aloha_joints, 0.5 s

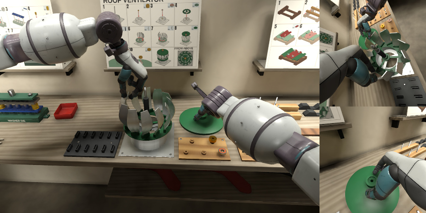R joints 117 41 -89 89 -131 51 -82, 956 -114 33, 22 49 -84, 91 -41 0, 38, tips 22 18 153, 22 98 154, 8 54 93. L joints 135 42 -88 95 93 -81 1, 775 144 179, -14 32 -94, -60 73 34, 0, tips 22 -44 153, 24 -71 155, 9 -55 80. Torso joints 311. Base. Camera 196 -264 574, 75 36 -55, 41 -91 -3
[2.360, 0.726, -1.538, 1.657, 1.622, -1.415, 0.017, 0.00, 0.022, -0.044, 0.153, 0.024, -0.071, 0.155, 0.009, -0.055, 0.080, 2.049, 0.711, -1.551, 1.556, -2.282, 0.891, -1.433, 0.32, 0.022, 0.018, 0.153, 0.022, 0.098, 0.154, 0.008, 0.054, 0.093, 0.311, 0.000, 0.000, 0.000]

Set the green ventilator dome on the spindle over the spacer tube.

[2.425, 0.780, -1.518, 1.672, 1.681, -1.475, -0.016, 0.05, 0.022, -0.040, 0.153, 0.024, -0.076, 0.155, 0.009, -0.054, 0.089, 2.052, 0.711, -1.550, 1.559, -2.285, 0.894, -1.431, 0.32, 0.022, 0.019, 0.153, 0.021, 0.098, 0.154, 0.008, 0.055, 0.092, 0.309, 0.000, 0.000, 0.000]
